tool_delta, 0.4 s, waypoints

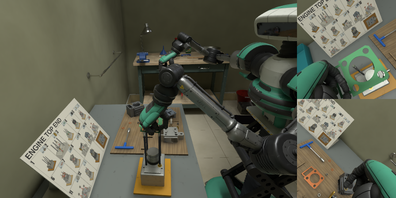R 88 323 957, -1 100 -1, -99 -1 -14, 11, tips 15 29 124, 15 66 125, 6 44 74, -10 41 66, -21 39 60. L 20 364 480, 32 94 10, 95 -32 -5, 0, tips 17 -37 107, 19 -50 108, 7 -45 64, -10 -43 57, -22 -41 52. Base. Camera 646, -2 44 90, 100 4 0

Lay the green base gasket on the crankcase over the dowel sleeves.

R501500500500500500501t500500500i500500500m500500500r500500499l499500499 L486495519499500500500t504477483i505520484m499500499r500499499l500500500 B500500500
